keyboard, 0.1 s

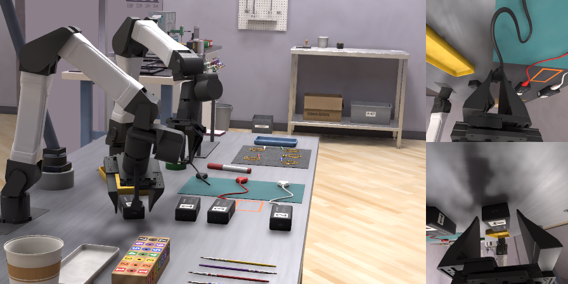R -166 460 1561, -16 83 54, -96 0 -28, 75. L -55 404 1834, -10 91 -41, 96 -2 -28, 19. Camera 484, 1 19 98, 100 -3 0

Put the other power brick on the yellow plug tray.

R> f1 L> x10
